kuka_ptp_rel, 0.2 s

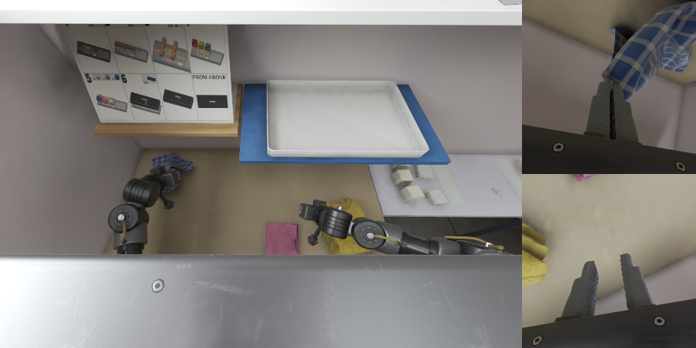R joints 15 42 -70 116 2 -61 84, 390 -173 889, 51 19 -84, 7 96 26, 26. L joints -6 5 17 109 -28 -54 27, 516 347 947, 73 0 -68, -12 98 -13, 2. Torso joints 941. Base. Head 0 60. Camera 124 0 1620, 50 0 -87, 0 -100 0

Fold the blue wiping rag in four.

R: PTP_REL {A1 -0.05, A2 -0.08, A3 -0.21, A4 0.15, A5 0.65, A6 -0.23, A7 -0.53}
L: PTP_REL {A1 -0.10, A2 0.07, A3 0.20, A4 0.07, A5 -0.36, A6 0.14, A7 0.29}
L: GRIP(4.9)
SET_base({forward -34.3, left -0.2, turn_left 1.07})
